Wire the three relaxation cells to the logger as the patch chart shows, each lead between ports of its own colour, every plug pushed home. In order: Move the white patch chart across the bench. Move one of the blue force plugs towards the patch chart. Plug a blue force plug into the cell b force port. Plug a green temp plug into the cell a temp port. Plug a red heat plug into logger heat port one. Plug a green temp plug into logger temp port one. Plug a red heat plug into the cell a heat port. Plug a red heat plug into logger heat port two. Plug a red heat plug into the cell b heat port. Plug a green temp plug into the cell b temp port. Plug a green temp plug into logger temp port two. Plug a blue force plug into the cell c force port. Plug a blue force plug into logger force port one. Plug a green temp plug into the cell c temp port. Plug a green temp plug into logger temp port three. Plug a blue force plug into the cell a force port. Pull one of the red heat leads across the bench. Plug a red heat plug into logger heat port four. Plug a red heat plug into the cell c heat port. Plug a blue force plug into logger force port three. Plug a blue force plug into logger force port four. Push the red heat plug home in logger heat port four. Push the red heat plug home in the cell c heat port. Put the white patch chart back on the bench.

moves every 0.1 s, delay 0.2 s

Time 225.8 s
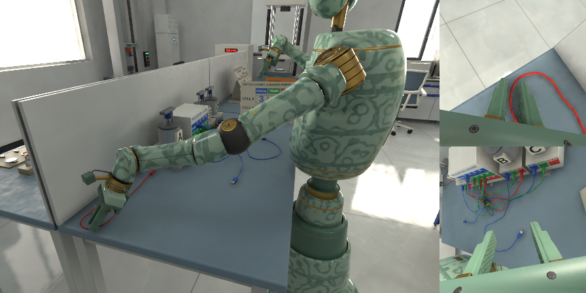C523 R559541605450575458502550587050e642538601 L414617389448581472453500588016e511549396

L501505499
hold
hold
hold
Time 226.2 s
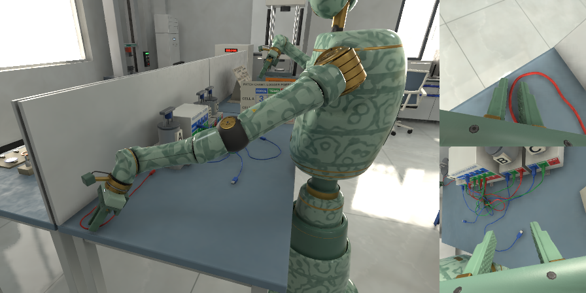C523 R559541605450575458502550587050e642538601 L414617389448580472453500588016e510549399

L501503499501500500484
L501501499
L500501501501500500500
hold
hold
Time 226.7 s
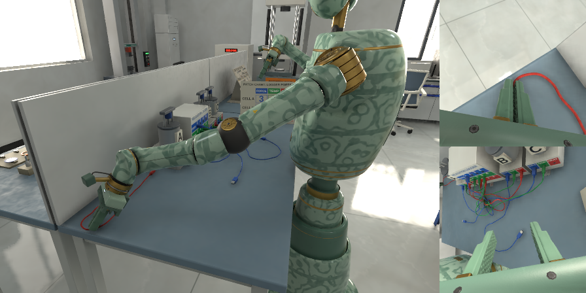C523 R559541605450575458502550587050e642538601 L414617388448581472453500588003e511549397

hold
hold
L501499501
L503496500
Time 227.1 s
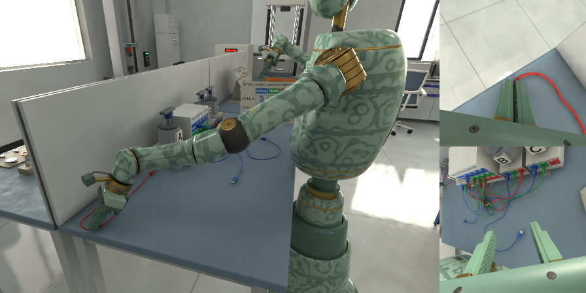C523 R559541605450575458502550587050e642538601 L414617388448581472453500588003e511549398

L508493498
L514492496500499499500
L522492494501498499500
L528493492501497498500e518500464
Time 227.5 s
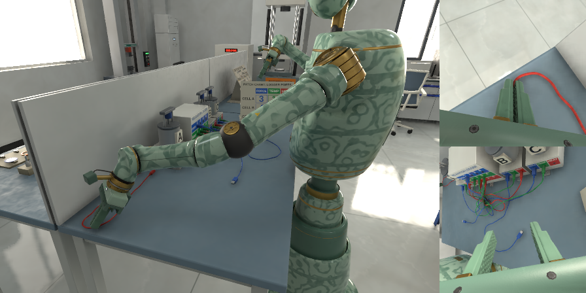C523 R559541605450575458502550587050e642538601 L416615388448581472453500588003e513550393

L533496490501497497500
L537500489502496497500
L539501489502495497500
L539501488502495496500
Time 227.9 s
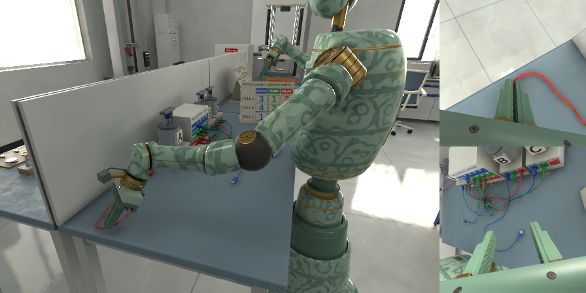C523 R559541605450575458502550587050e642538601 L429613385451582471449500586003e521551379

L539501488501495496500
L539501488501495497500
L539502489502495497500
L539502489502495496500
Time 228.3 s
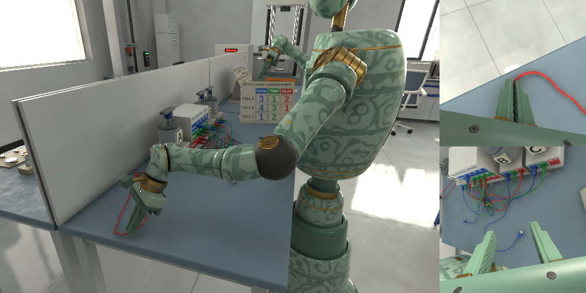C523 R559541605450575458502550587050e642538601 L446613380457585470443500582002e530549365

L539501488502495496500
L539501488502495497500
L539501489502495497500
L538501489502495497500
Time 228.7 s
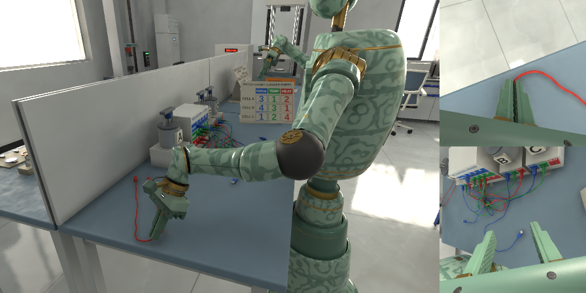C523 R559541605450575458502550587050e642538601 L462614375462588470437500578002e539543355

L535501490502495497500
L530501492502496497500
L521501494502497498500
L513501496
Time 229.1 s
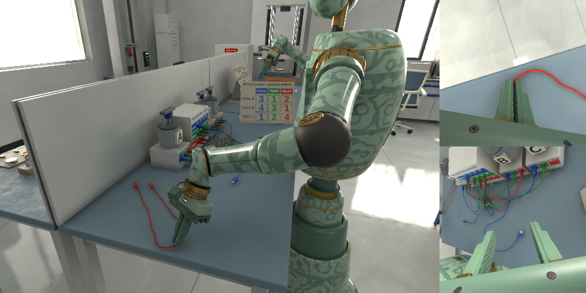C523 R559541605450575458502550587050e642538601 L478614371467590470432500573002e545532348

L507501498
hold
hold
hold
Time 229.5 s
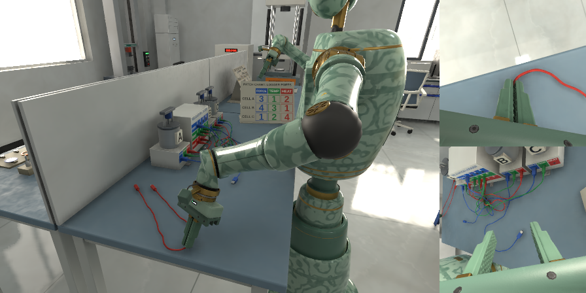C523 R559541605450575458502550587050e642538601 L483615370469590470430500572002e547527346

hold
hold
L499499500
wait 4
Le502504500
Le504508500
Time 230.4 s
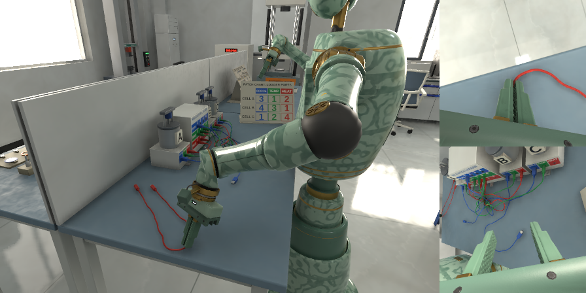C523 R559541605450575458502550587050e642538601 L482614370469590470430500572002e547527346

Le506511500
Le508514500
L500500500e511517500
Le513523502
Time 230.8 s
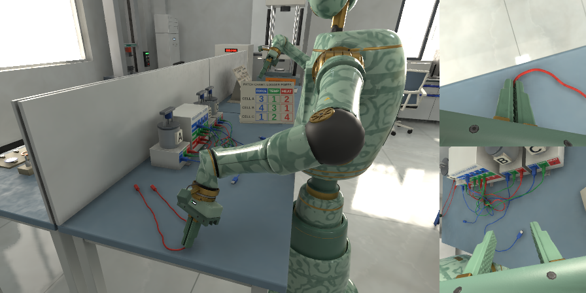C523 R559541605450575458502550587050e642538601 L482615370469591471430500572002e549530346

Le516527503
L500500499e517531506
Le519536510
L500499499e520540514
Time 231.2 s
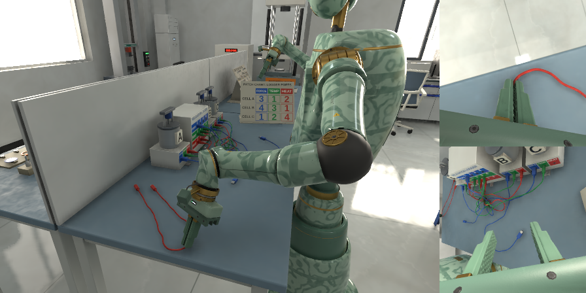C523 R559541605450575458502550587050e642538601 L483615370469591471430500572002e554539346

Le517537516
Le510523512
L500500500
hold
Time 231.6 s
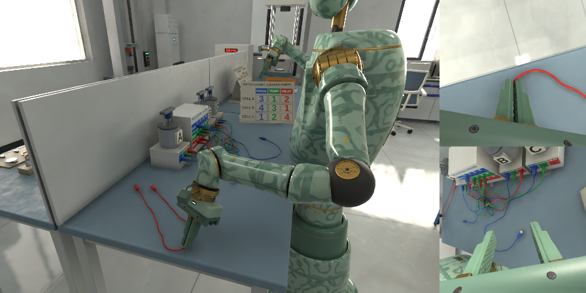C523 R559541605450575458502550587050e642538601 L483615370470591471430500572002e562555352

hold
hold
L506500501501500499500
L513501503503500497500
L521502505504499496500
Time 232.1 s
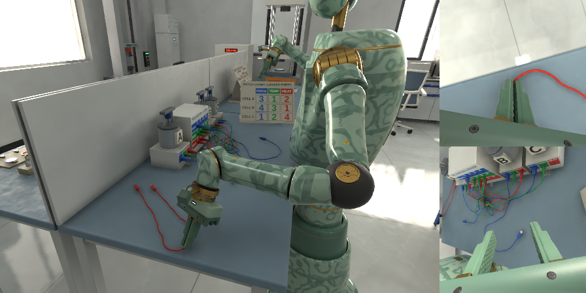C523 R559541605450575458502550587050e642538601 L483615370470590470430500572002e563557353

L526503506505498495500
L528504506505498494500
L527504506505499494500
L522503505505499495500
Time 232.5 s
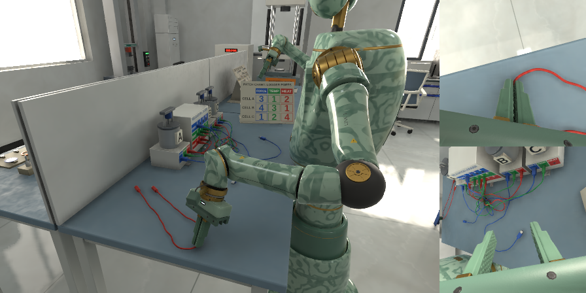C523 R559541605450575458502550587050e642538601 L491615372475593475429500571002e568555351

L517502504503499497500
L509501502
L503500500500500499500
L500500500
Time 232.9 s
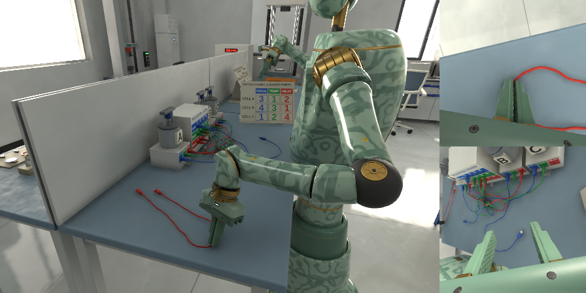C523 R559541605450575458502550587050e642538601 L500617374481596481428500569002e573554349

hold
L500500500501500500528
hold
L500500500500500500500
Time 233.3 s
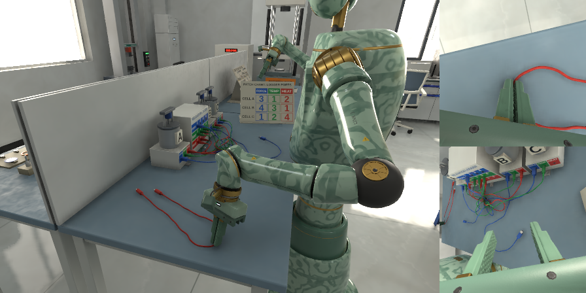C523 R559541605450575458502550587050e642538601 L501617374482597481428500569002e573553349

hold
L500499500
L501496500
L503492501
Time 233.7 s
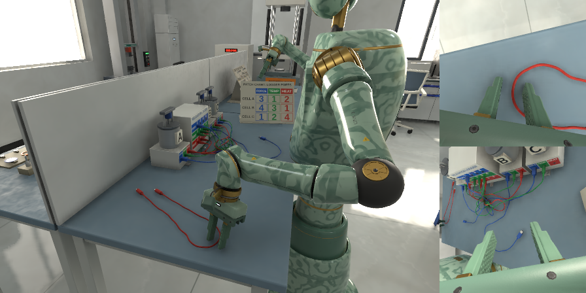C523 R559541605450575458502550587050e642538601 L501617374482597482428500569030e573553349

L504486504500501500500
L503481506500502500500
L497479511499506501500
L490482517499511501500
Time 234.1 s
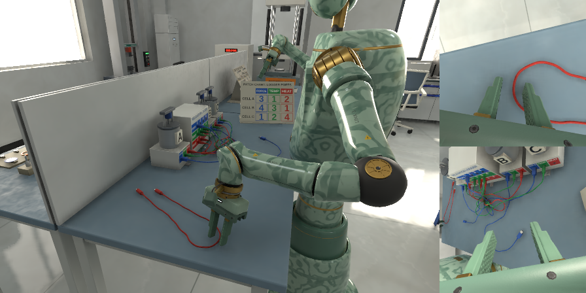C523 R559541605450575458502550587050e642538601 L502613375482597482428500570030e573552348

L480487523499517501500
L473492529499522502500e471500505
L469495532499525503500e471508511
L467496533499526503500e473514515
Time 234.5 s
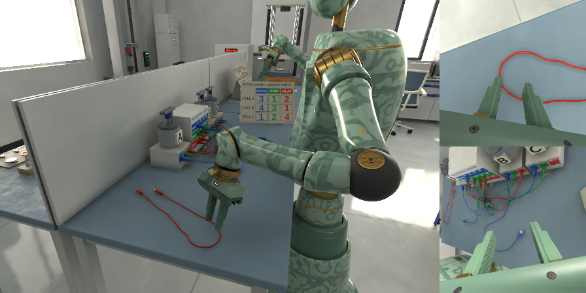C523 R559541605450575458502550587050e642538601 L497606382478596484440500580030e566548347

L466496534499526503500
L466496534500526504500
L467497534500526504500
L467497535500527504500
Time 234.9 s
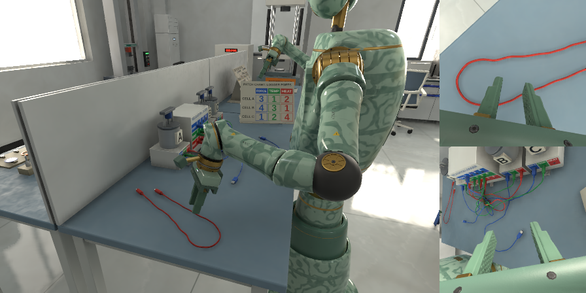C523 R559541605450575458502550587050e642538601 L483604396470595491474501597030e554553353

L467496535501526504500
L467496536502526504500
L467496536502526504500e477512529
L468497535501526504500e477510530
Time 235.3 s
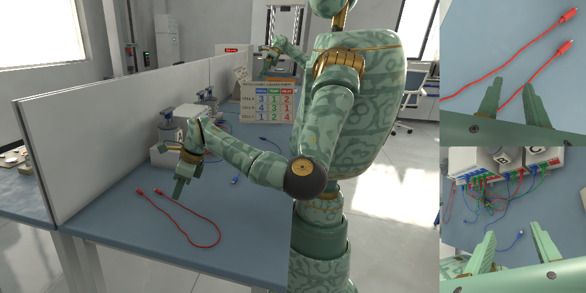C523 R559541605450575458502550587050e642538601 L469603411465593504513500599030e544559363

L471499533501525503500e477506529
L473501530502522503500
L479504524502517503500
L486508516501512502500
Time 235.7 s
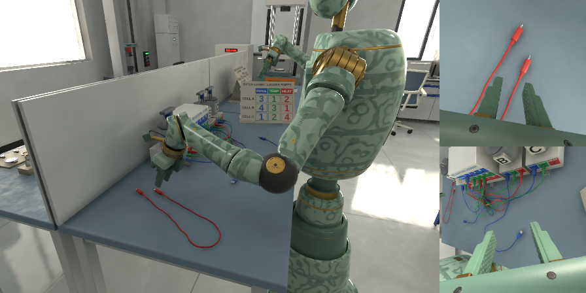C523 R559541605450575458502550587050e642538601 L455602426466592519550500587030e533563375

L493508508501506501500
L498507503
L500504501
hold
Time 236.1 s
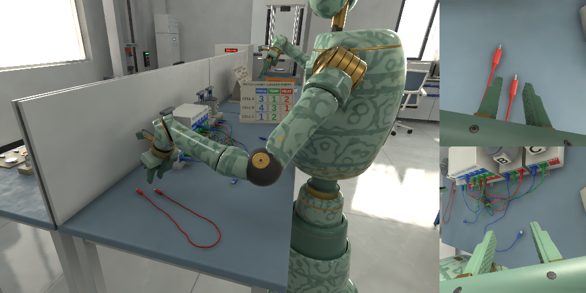C523 R559541605450575458502550587050e642538601 L448605433468591528565500576030e528563382

hold
L502503500500500500495
L503507500499500499500
L504513501
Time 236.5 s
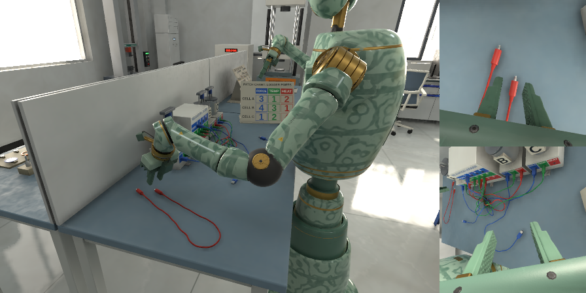C523 R559541605450575458502550587050e642538601 L448606433468591528565500576030e529564383

L505516501498500499500
L505517501498500499500
L503516500
L501513500
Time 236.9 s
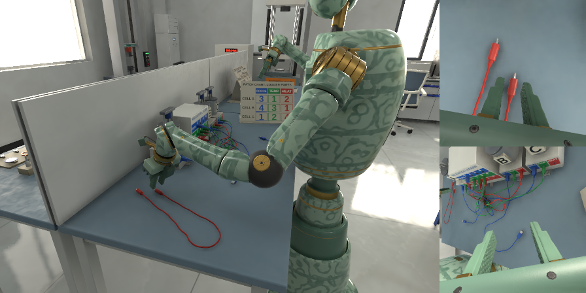C523 R559541605450575458502550587050e642538601 L450611434469592526565500576025e530565384

L500510500
L500506500500499500500
L500503499
L500501500500500500500
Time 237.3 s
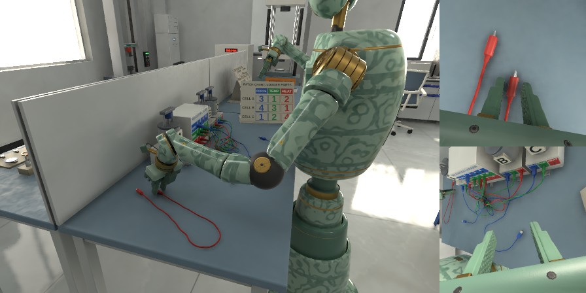C523 R559541605450575458502550587050e642538601 L451617434470592526565500576025e530567385

L500500500
hold
hold
L500500500500500500475
hold
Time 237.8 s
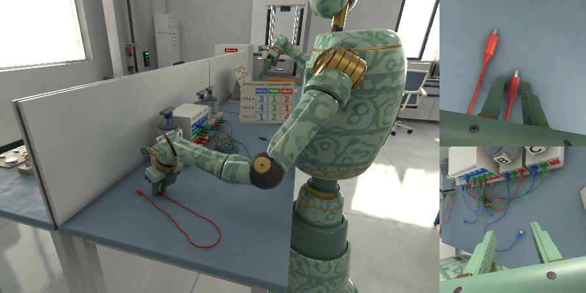C523 R559541605450575458502550587050e642538601 L451618434470592525565500576025e531567385

hold
hold
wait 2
L501496500
L501491500
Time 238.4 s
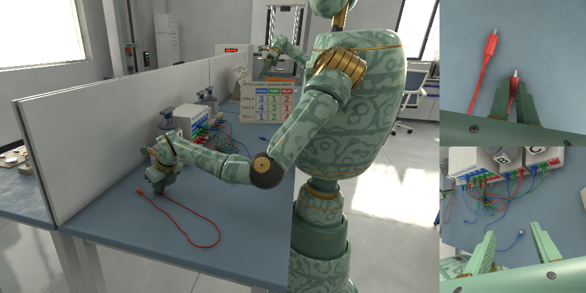C523 R559541605450575458502550587050e642538601 L451618434470592525565500576011e531567385

L501483501
L503478504
L508476512500499500500
L513476521500497500500
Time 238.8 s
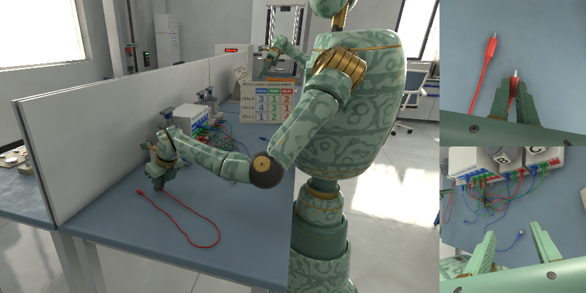C523 R559541605450575458502550587050e642538601 L451613434470592525565500576011e530566384

L519479532500496499500
L524483540501496499500e498507516
L526484543501495500500e498509521
L526483544500495500500e495508524
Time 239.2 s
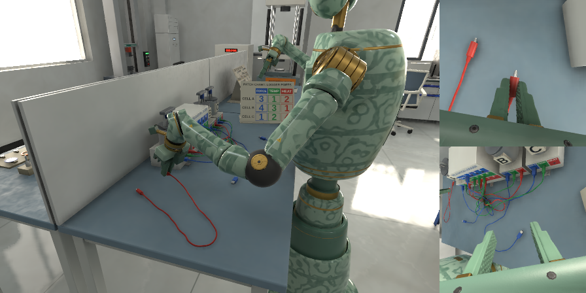C523 R559541605450575458502550587050e642538601 L457603445469592524561500579011e529566385

L526481544500495500500
L525479543500495500500
L525477542500495500500
L526476542501495500500
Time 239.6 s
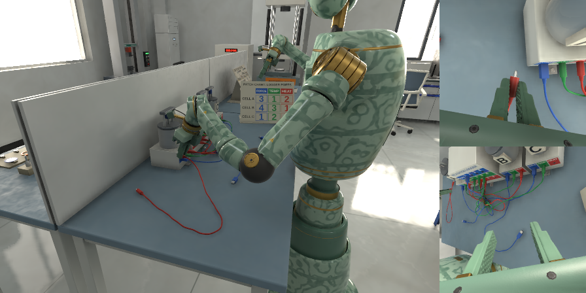C523 R559541605450575458502550587050e642538601 L468596464466592522555500584011e527569395

L525476542501494500500e492499539
L525476542500494500500e493497543
L525476542500495500500
L525477542500495500500
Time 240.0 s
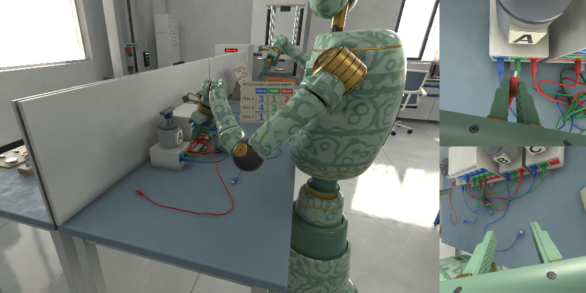C523 R559541605450575458502550587050e642538601 L479585483464591519547500588011e523569410

L526482542501495500500e487480536
L527488543501495500500e483472530
L527497543501495500500e492479534
L526504543501495499500e506490540
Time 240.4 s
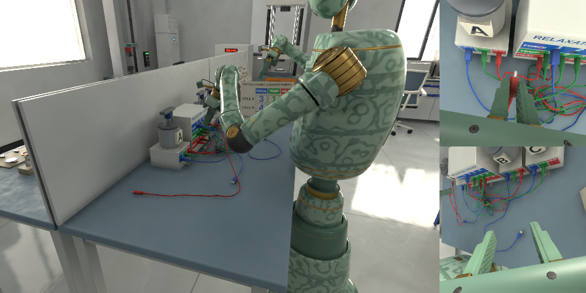C523 R559541605450575458502550587050e642538601 L490576501461591517540500592011e519563428

L524507540501495499500e513497538
L521507535501496500500
L516506524501497500500
L510504515
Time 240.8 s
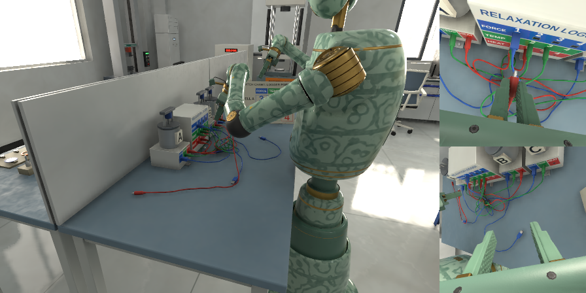C523 R559541605450575458502550587050e642538601 L501578519460591514533500594011e519557444

L504502507
L501501501500500500500
hold
hold
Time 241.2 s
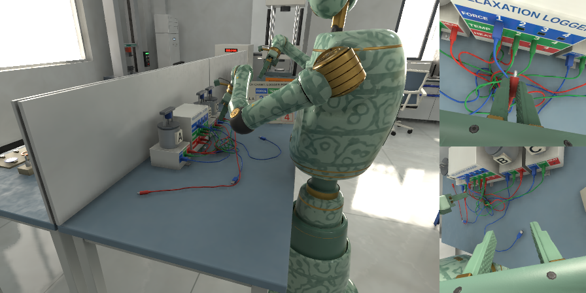C523 R559541605450575458502550587050e642538601 L504579525460591513531500595011e522557451

hold
B500495500
B500485500
L501500502 B500475500
